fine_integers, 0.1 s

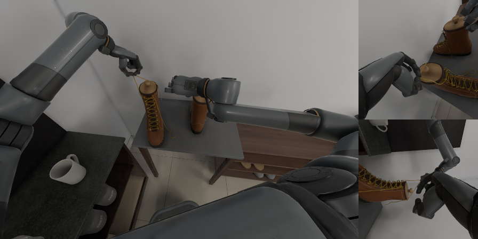R 542 -120 320, 81 10 -58, 15 92 36, 4, tips 17 32 107, 25 61 109, 6 44 75, -13 40 66. L 680 44 339, 1 0 -100, -52 86 0, 0, tips 17 -40 108, 24 -51 109, 6 -44 65, -13 -42 58. Base. Camera 125 -21 630, 62 -17 -76, -27 -96 0
54199,-12038,31986,3701,21810,3198,429,1745,3159,10727,2522,6098,10904,560,4377,7459,-1310,4012,6635,67983,4448,33854,-8432,30160,12,0,1675,-3965,10768,2423,-5058,10929,560,-4411,6523,-1343,-4185,5813,0,0,0

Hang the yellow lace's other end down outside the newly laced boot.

54187,-12027,31964,3706,21808,3188,466,1740,3169,10726,2531,6090,10908,560,4378,7470,-1328,4084,6676,66300,7626,32898,-8419,30227,51,0,1765,-4362,10607,2322,-4565,10591,560,-4412,6513,-1324,-4119,5814,-3,-1,-1
